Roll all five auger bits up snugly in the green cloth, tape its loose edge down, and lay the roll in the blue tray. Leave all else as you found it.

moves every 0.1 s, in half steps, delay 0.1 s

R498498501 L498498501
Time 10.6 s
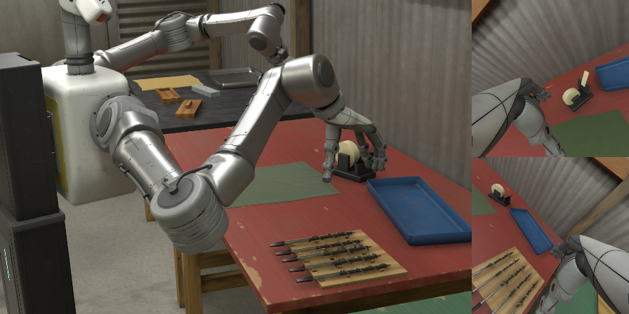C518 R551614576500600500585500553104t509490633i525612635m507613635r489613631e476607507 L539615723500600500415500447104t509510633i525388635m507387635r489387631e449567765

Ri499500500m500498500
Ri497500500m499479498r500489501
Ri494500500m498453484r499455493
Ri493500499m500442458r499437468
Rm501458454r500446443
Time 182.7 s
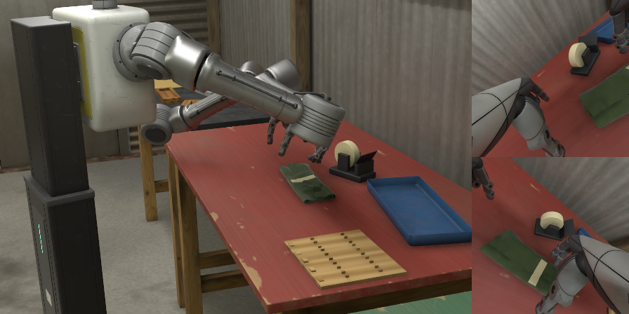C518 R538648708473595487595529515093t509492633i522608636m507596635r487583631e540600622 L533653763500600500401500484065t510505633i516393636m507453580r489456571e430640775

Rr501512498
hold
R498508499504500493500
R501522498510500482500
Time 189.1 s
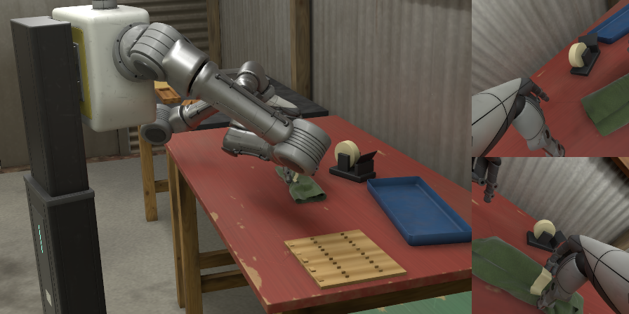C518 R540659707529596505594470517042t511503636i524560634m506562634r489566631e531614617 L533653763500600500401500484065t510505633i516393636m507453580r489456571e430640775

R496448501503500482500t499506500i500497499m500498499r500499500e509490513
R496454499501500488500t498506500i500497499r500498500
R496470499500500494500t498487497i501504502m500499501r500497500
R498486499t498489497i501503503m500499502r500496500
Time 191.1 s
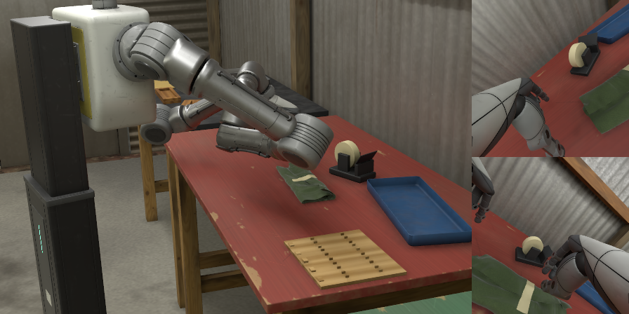C518 R540647707543590508588456516008t515530634i525555635m506554635r489555631e533612620 L533653763500600500401500484065t510505633i516393636m507453580r489456571e430640775

Rt501506500
Ri500509501m500509500r500507500
Rt500499500i500511500m500512500r500506499
Rt499494500i500513500m500509499r500511500
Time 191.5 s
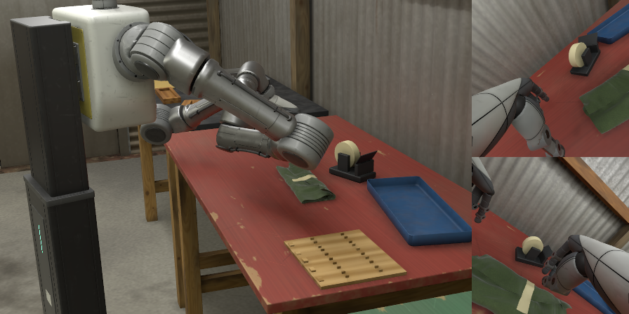C518 R540647707543590508588456516002t516538634i525556636m506556635r489556631e533612620 L533653763500600500401500484065t510505633i516393636m507453580r489456571e430640775

Rt498490500i500512500m500512500r500513500
Rt498489500i500511500m500510500r500516501
Rt498489500i500512500m500511501r500510500
Rt498489500i500512500m500511501r500510500
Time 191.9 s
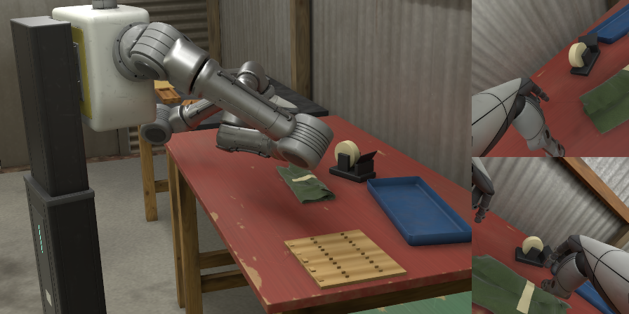C518 R540647707543590508588456516027t515529634i525572636m506571635r489572631e533612620 L533653763500600500401500484065t510505633i516393636m507453580r489456571e430640775

Rt498489500i500512500m500512500r500511500
Rt498489500i500511500m500512500r500512500
R498500499499500502500t498489500i500511500m500513500r500513500
R498508501499500512500t498489500i500511500m500512500r500513500
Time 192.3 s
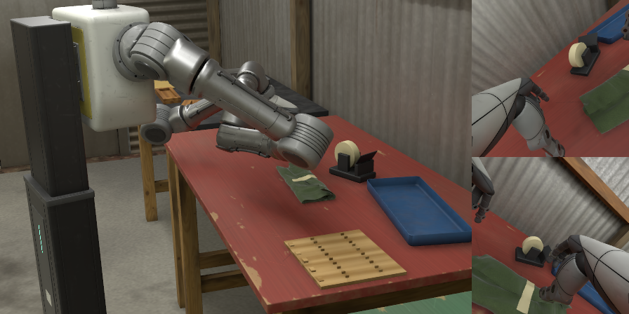C518 R540647707543590508588456516055t513515634i525587636m506586635r489586631e533612620 L533653763500600500401500484065t510505633i516393636m507453580r489456571e430640775

R499520504495498524500t498489500i500511500m500512500r500512500
R501526504493498529500t498489500i500510500m500511500r500511500
R501528502495498532500t498489500i500511500m500511500r500510500
R499528504495498532500t499493500i500511499m500511500r500508500e505490491
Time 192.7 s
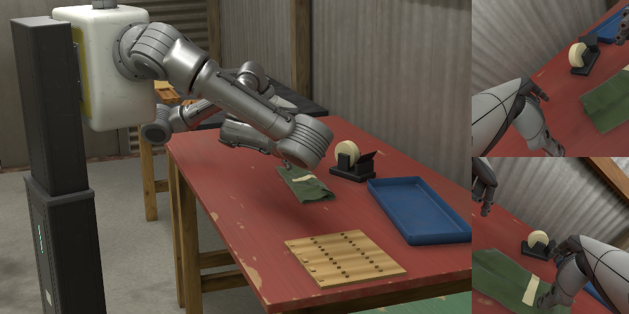C518 R540651708530595505594470518084t510501634i525601636m506601636r488601631e533612618 L533653763500600500401500484065t510505633i516393636m507453580r489456571e430640775

R499530504495498532500t499492499m500508500r500507500e507488496
R499532504494498527500r500506500
R499532502496500522500
R499532502499500512500
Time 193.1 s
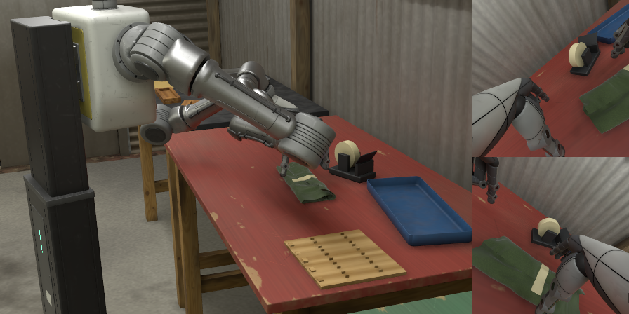C518 R539659708507600501598493520104t509490633i525612635m506612636r488612631e533611617 L533653763500600500401500484065t510505633i516393636m507453580r489456571e430640775

R500532500
R498530499
R496526499
R496516501
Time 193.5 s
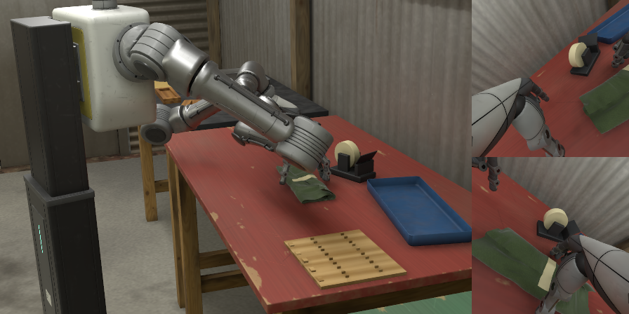C518 R539666708502600500598498520104t509490633i525612635m506612636r488613631e532613616 L533653763500600500401500484065t510505633i516393636m507453580r489456571e430640775

hold
hold
Rm501501500
Rt501504501i500497501m501499500r500498500
Rt501508501i500493501m500496500r500495500
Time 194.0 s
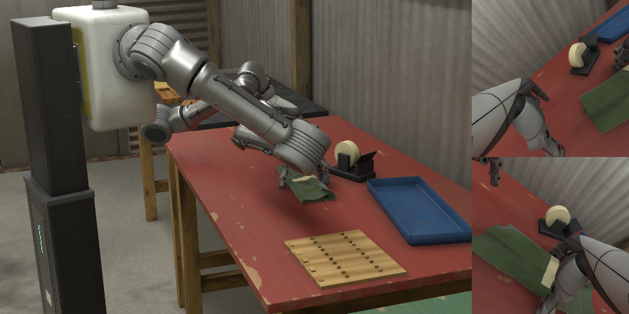C518 R539668708502600500598498520104t509490633i525612635m506612635r488613631e531614616 L533653763500600500401500484065t510505633i516393636m507453580r489456571e430640775

hold
Rt501505500m500495500r500495500
R500500500t501505500i500497499m500495500r500495500
Rt501506500m500495500r500495500
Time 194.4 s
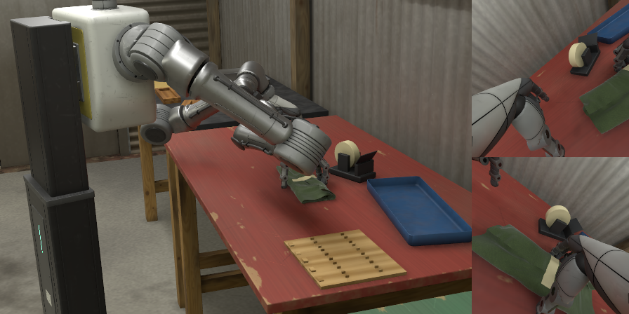C518 R539668708502600500598498520094t510496633i525605636m506608635r488607631e531614616 L533653763500600500401500484065t510505633i516393636m507453580r489456571e430640775

Rt501507500i500496499m500495500r500495500
Rt501507500i500494500m500495500r500495500
Rt501507500i500493500m500495500r500495500
Rt501507500i500493500m500495500r500495500
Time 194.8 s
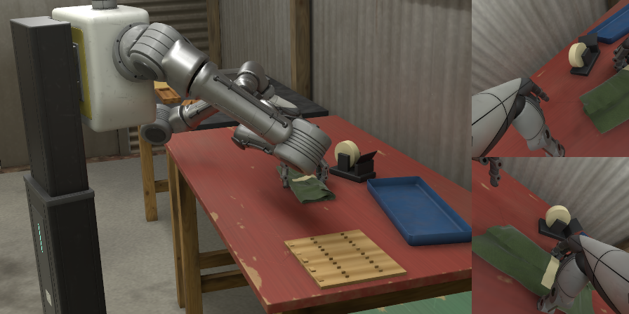C518 R539668708502600500598498520083t511502633i525599635m506603635r489601631e531614616 L533653763500600500401500484065t510505633i516393636m507453580r489456571e430640775

Rt501507500i500494500m500495500r500495500
Rt501507500i500494500m500495500r500495500
Rt501507500i500494500m500495500r500495500
Ri500494500m500495500r500495500
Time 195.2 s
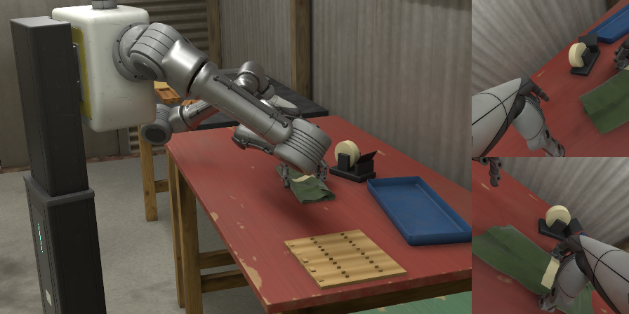C518 R539668708502600500598498520074t511505633i525593635m506597635r489595631e531614616 L533653763500600500401500484065t510505633i516393636m507453580r489456571e430640775

Rt500503500i500494500m500495500r500495500
Ri500494500m500495500r500495500
Ri500499500m500495500r500495500
Rm500495500r500495500
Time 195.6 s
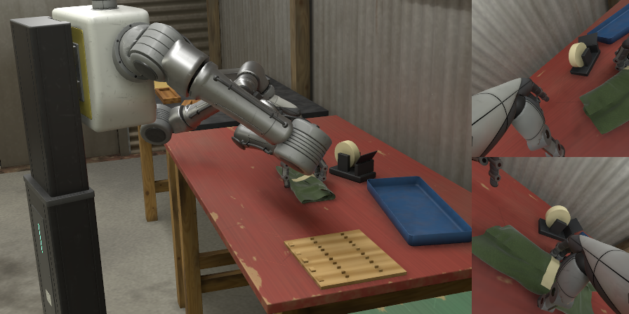C518 R539668708502600500598498520071t511504633i525591635m506592635r489592631e531614616 L533653763500600500401500484065t510505633i516393636m507453580r489456571e430640775

Rm500495500r500495500
hold
Rt500503501m500495500r500499500
hold
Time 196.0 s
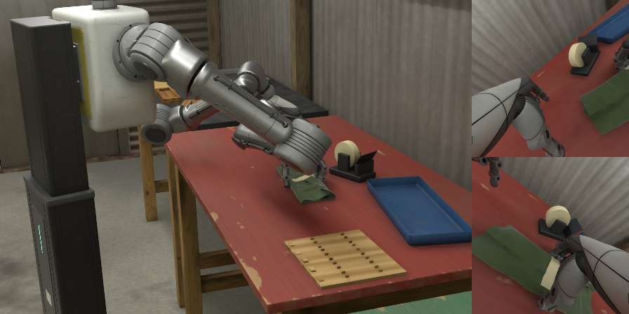C518 R539668708502600500598498520071t511504633i525591635m506591635r489591631e531614616 L533653763500600500401500484065t510505633i516393636m507453580r489456571e430640775

Rm500495500
Rt500502500
Rt500501500m500495500
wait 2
Rm500494499
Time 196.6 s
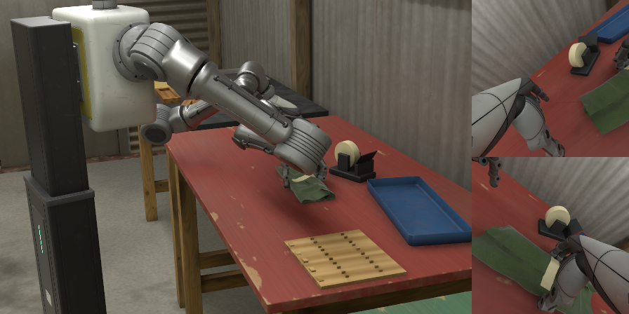C518 R539668709502600501598498520072t511503634i525591635m506590636r489591631e531614616 L533653763500600500401500484065t510505633i516393636m507453580r489456571e430640775

hold
Rt500507500i499496500m500498499
Rt501520500i499489500m500495499r500498500
Rt502533497i499483498m500491498r500496500
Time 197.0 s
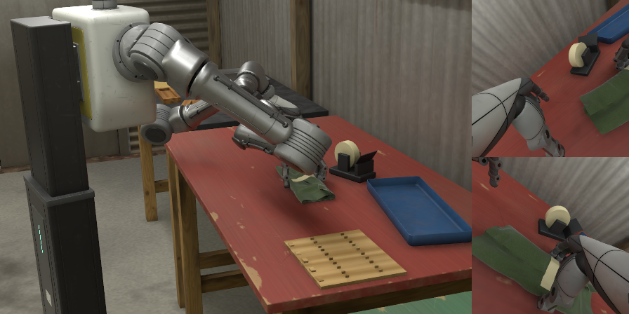C518 R539668709502600500598498520071t511503634i525590635m506589635r489591631e531614616 L533653763500600500401500484065t510505633i516393636m507453580r489456571e430640775

Rt503538496i499481498m500489498r500495500
Rt503535494i499483497m500489498r500495499
Rt502532493i499482497m500487499r500495499
Rt502532493i499481497r500495499
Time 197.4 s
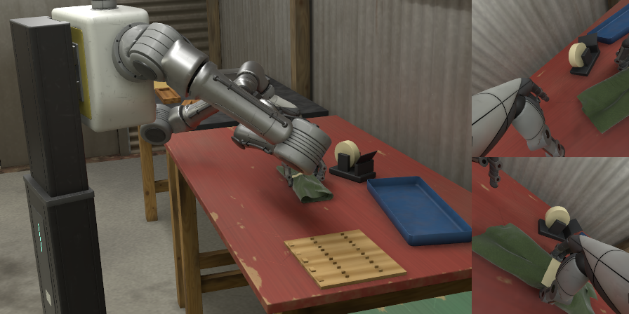C518 R539667708502600501598498520050t513516634i525581635m506584634r489587631e531614616 L533653763500600500401500484065t510505633i516393636m507453580r489456571e430640775

Rt502530493m500487499r500496500
Rt502525495i499485498
Rt501520496i499488498m499490498r500498500
Rt501514498i499491499m499491499r500499500
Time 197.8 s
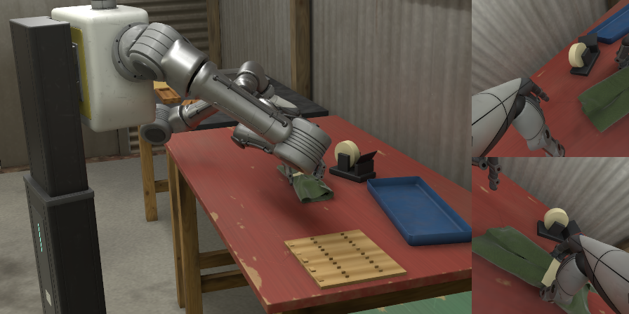C518 R539666709504600501598496520046t513517634i525578635m507581635r489582631e531614616 L533653763500600500401500484065t510505633i516393636m507453580r489456571e430640775

Rt500509499i499494499m500493499
Rt500508500i499495500m500493500
R495512496499500502500t501509499
Rt501510499
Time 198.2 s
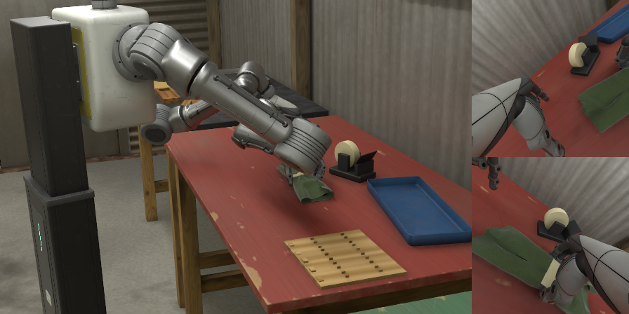C518 R540667709504600501598496520048t513515634i525578635m507580635r489581631e531614616 L533653763500600500401500484065t510505633i516393636m507453580r489456571e430640775

R494510498t501511499
Rt501511499
R494510498498500501500t501511499
Rt501511499
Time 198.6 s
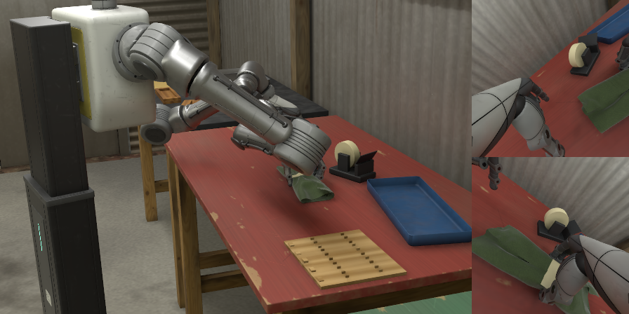C518 R539667709504600501598496520049t513514634i525578635m507580635r489581631e531614616 L533653763500600500401500484065t510505633i516393636m507453580r489456571e430640775

Rt501511499
Rt501511499
Rt501511499
Rt501511499
R497510497499500502500t501511499
Rt501511499
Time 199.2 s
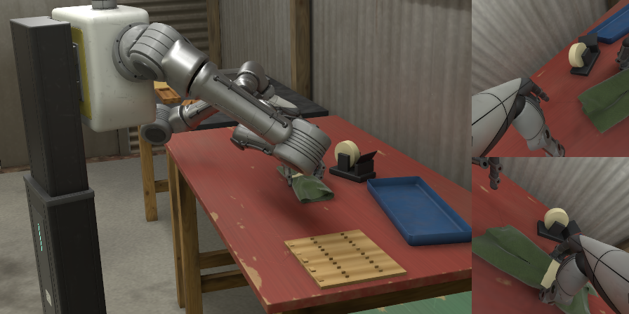C518 R539667709505600501598495520049t513514634i525578635m507580636r489581631e531614616 L533653763500600500401500484065t510505633i516393636m507453580r489456571e430640775

Rt501511499
Rt501511499
Rt501511499
Rt501511499
R494510498499500502500t501511499
Rt501511499
Rt501511499
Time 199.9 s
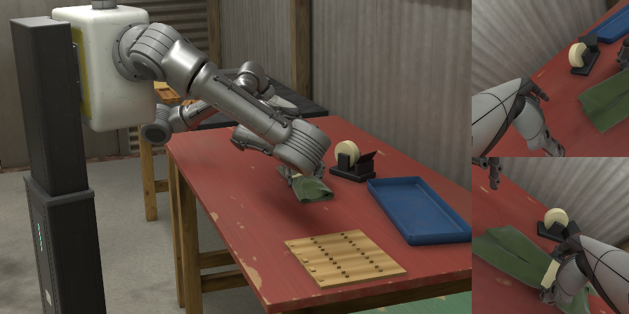C518 R539667709506600501598494520049t513514634i525578635m507580636r489581631e531614616 L533653763500600500401500484065t510505633i516393636m507453580r489456571e430640775

Rt501511499
Rt501511499
Rt501511499
R497510497499500502500t501511499
Rt501511499
Rt501511499
R494510498498500501500t501511499
Rt501511499
Rt501511499
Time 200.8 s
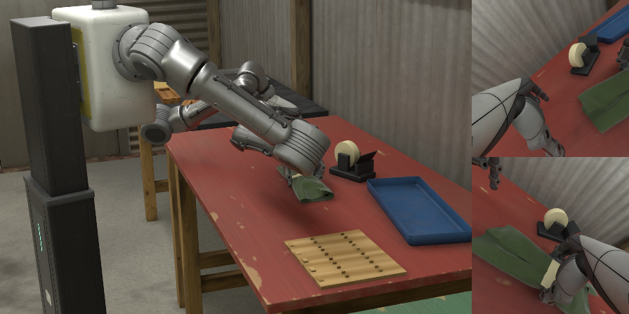C518 R539667709506600501598494520049t513514634i525578635m507580636r489581631e531615616 L533653763500600500401500484065t510505633i516393636m507453580r489456571e430640775

R497510497t501511499
Rt501511499
R497506497499500504500t501511499
R497500497t501511499e504490499
R496498499499500504500t501511499
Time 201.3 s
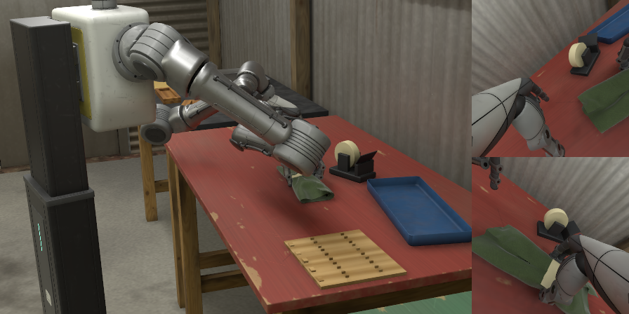C518 R539667709506600501598494520049t513514634i525578636m507580636r489581631e531615616 L533653763500600500401500484065t510505633i516393636m507453580r489456571e430640775

R496496499t501510499
R496496499t501510499
R498494499t501510499
R498494499t501510499i500496499
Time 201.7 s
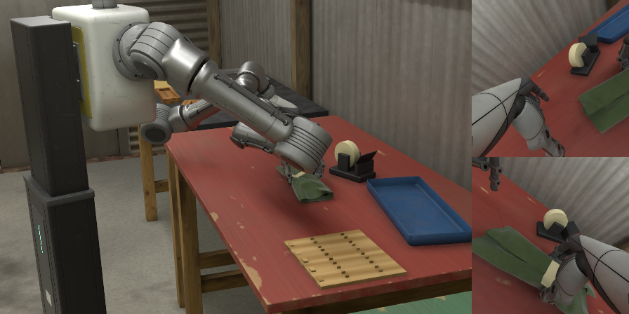C518 R539666708505600501598495520045t513516634i525576635m507579636r489581631e531613616 L533653763500600500401500484065t510505633i516393636m507453580r489456571e430639775

R498494499t501511499i500495499m500494498
R498494499t501512499i500495499m500494498
R498492499t501512499i499494499r500499500
Rt501513498i499494499m500495499
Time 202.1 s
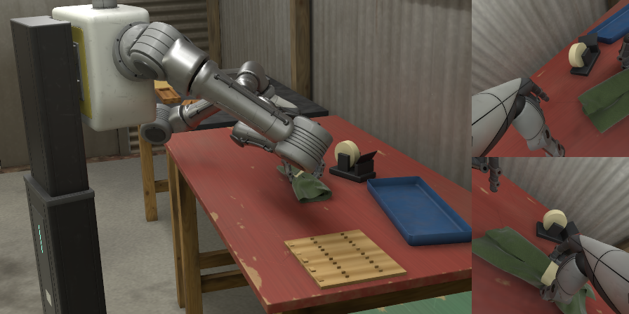C518 R539665708504600501598496520039t514520634i525574635m507575635r489581631e532613616 L533653763500600500401500484065t510505633i516393636m507453580r489456571e430639775

R498494499t501513498i499493499m500495500
Rt501514497i500492498m500495499r500499500
R498496501t501515497i500491498m500495499
R498496501t501515497i499490498m500495499r500499500
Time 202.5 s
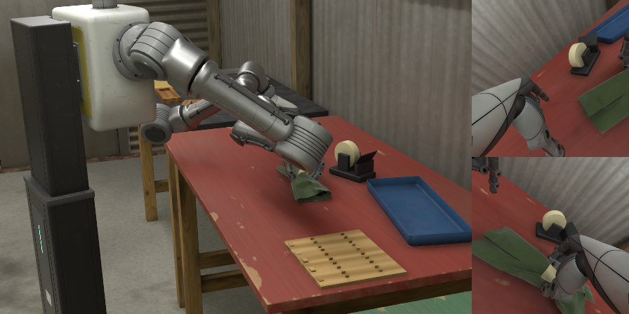C518 R539664708504600501598496520030t514525633i525572635m507570634r489580631e532613616 L533653763500600500401500484065t510505633i516393636m507453580r489456571e430639775

Rt501516497i499489498r500499500
Rt501517496i499488497m500495499r500498500
Rt501519495i499487496m499494498
Rt502520495i498486496m499493498r500498500
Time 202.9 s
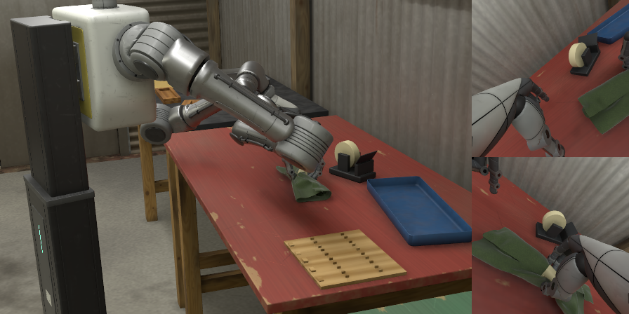C518 R539664708504600501598496520027t515527634i525571636m507568635r489578631e532612616 L533653763500600500401500484065t510505633i516393636m507453580r489456571e430639775

Rt502521494i498486496r500498500
Rt502522494i498485496r500498500
Rt502524493i498484495m500493497r500498500
Rt502525493m500492497r500498500
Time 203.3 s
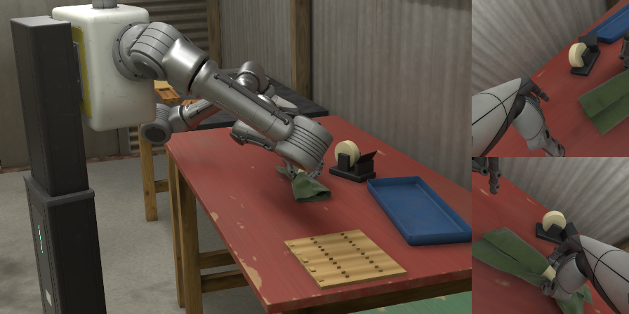C518 R539664708504600501598496520026t515527634i525570636m506567635r489576631e532612616 L533653763500600500401500484065t510505633i516393636m507453580r489456571e430639775

Rt502526492i498483494r500498500
Rt503527491i498482494m500491497r500498500
Rt503528491i498481494r500497500
Rt503529491
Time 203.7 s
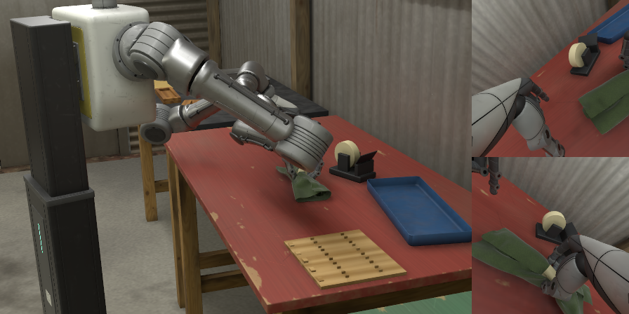C518 R539663708504600501598495520024t515528633i525570636m507567635r489573631e532612616 L533653763500600500401500484065t510505633i516393636m507453580r489456571e430639775

Rt503530490i498480493m499490496r500497500
Rt503532489i498478493m499489496r500497500
Rt503532489m499488496
Rt503533488i497478492r500497499
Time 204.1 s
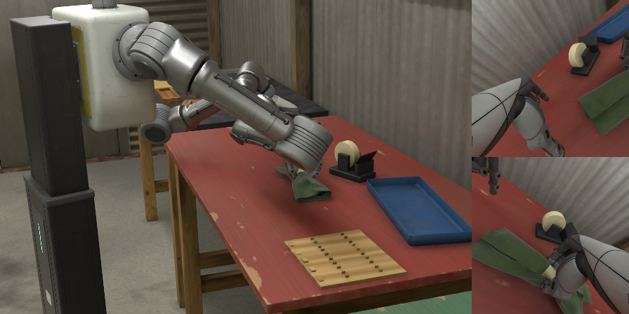C518 R539663708504600501598495520024t515528634i526569636m506567636r489570631e532612616 L533653763500600500401500484065t510505633i516393636m507453580r489456571e430639775

Rt504533488i496477492m500487495r500497499
Rt504534488
Rt504534488
R498502499t504534488m499487495
Rt504535487i496477491r500499500
Rt504535487
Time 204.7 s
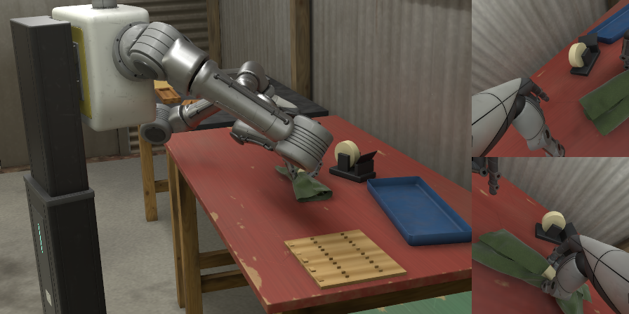C518 R539663708505600501598495520023t515528634i526569636m506566637r489566630e532612616 L533653763500600500401500484065t510505633i516393636m507453580r489456571e430639775

Rt504535487m500487494
Rt504535487r500499500
Rt504535487
Rt504535487
R498500499t504535487r500499500
R498498499t504535487
R498496499t504535487i496477491
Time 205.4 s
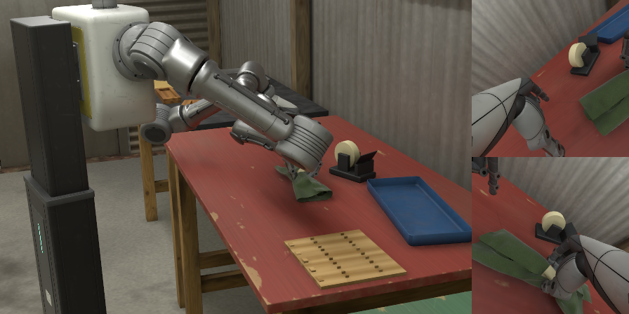C518 R539663708504600501598496520023t515528634i526568636m507566636r489565630e532612616 L533653763500600500401500484065t510505633i516393636m507453580r489456571e430639775

R498494499t504535487r500499500
R498494501t504535487m499487494
R496494501t504535487r500499500
R496492499t504535487
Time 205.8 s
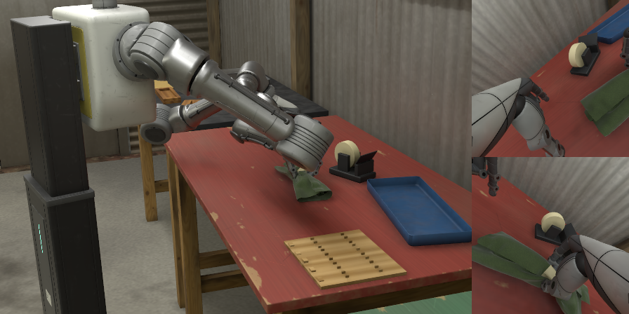C518 R539662708504600501598495520022t515529634i524567636m507566636r489565630e532612616 L533653763500600500401500484065t510505633i516393636m507453580r489456571e430639775

R498490499t504535487r500498500
R498490499t504535487i498478492m499486494
R498490501t504534487
R498490499t504534487i499479492
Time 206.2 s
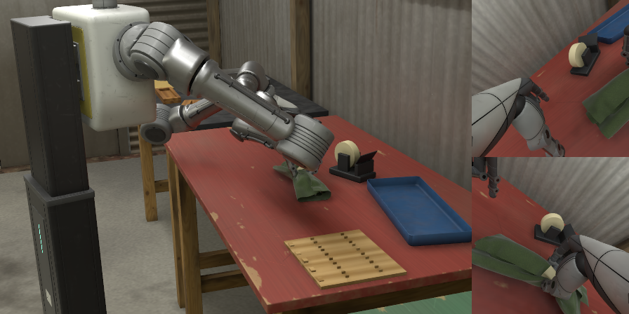C518 R539661708504600501598496520020t515529634i523566636m507566636r489564631e532612616 L533653763500600500401500484065t510505633i516393636m507453580r489456571e430639775

R498490499t504535487r500497499
R498490499t504534487
R498490501t503532488i497481493m499487495
R498488501t503531488
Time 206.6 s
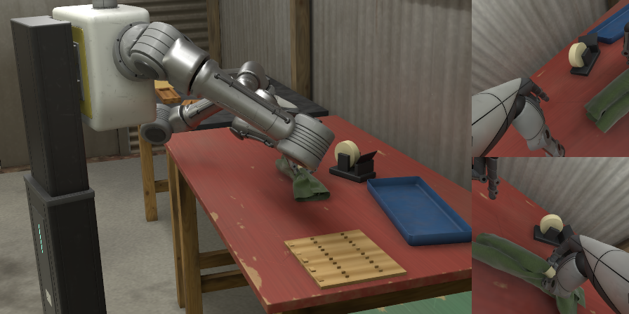C518 R539660708504600501598496520013t516533634i525562635m507563636r489562630e533611616 L533653763500600500401500484065t510505633i516393636m507453580r489456571e430639775

R498488501t504532487i497481492
R498492499t504533487i497479491m500486494
Rt504533487
Rt504533487
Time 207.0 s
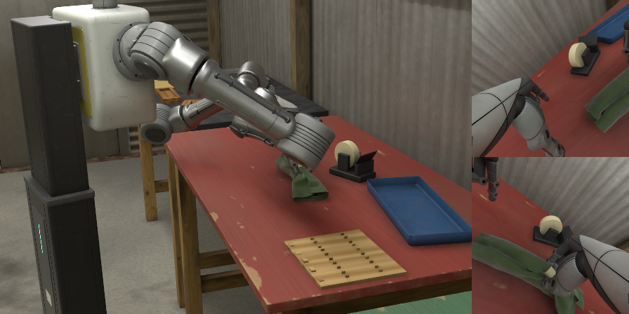C518 R539659708504600501598496520013t516533634i525562636m506563636r489562630e533611617 L533653763500600500401500484065t510505633i516393636m507453580r489456571e430639775

Rt504534486m499485494
Rt504534486
Rt504534486i497479491
Rt504534486
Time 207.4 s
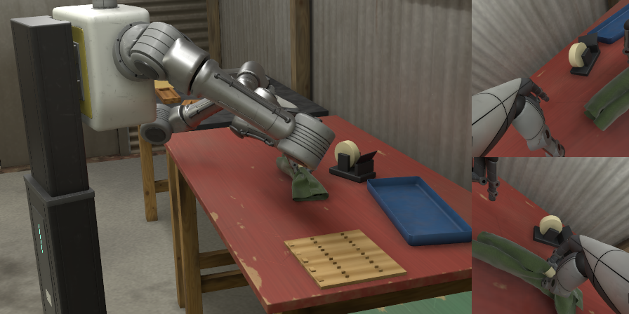C518 R539659708504600501598496520012t516533634i525562636m507562637r489562630e533611616 L533653763500600500401500484065t510505633i516393636m507453580r489456571e430639775

R498486499t504534487i495480492
R498476499t503530490i492486495m499486494e510486503
R498470501t503525492i493489496m499488495r500501501e512484503
R496468501t503526492i496485495m500488495e509488505
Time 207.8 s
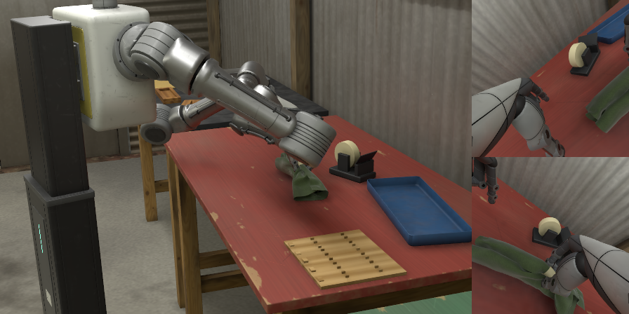C518 R539656708505600501598495520012t516533635i526561636m506561637r489562630e534610617 L533653763500600500401500484065t510505633i516393636m507453580r489456571e430639775

R496468499t503527491i496483494m500487495e507490504
R498468499t503529490i496483493r500499500e508490502
R498470499501500498500t504531489i496482493m499486494r500498499e507488504
R498472501t504532488i496482492e507490504
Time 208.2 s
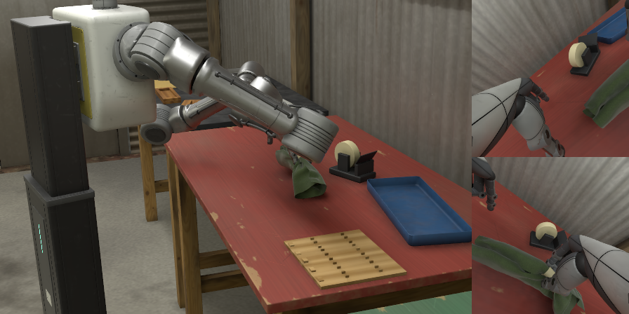C518 R539650708505600501598495520011t515532635i525559636m507560638r489562631e535608617 L533653763500600500401500484065t510505633i516393636m507453580r489456571e430640775

R496480501t504534487i496481492m498486493e505492504
Rt504535487i495481492m498485493e503496503
R498496499t504536486
Rt505537485i493481491m498484492
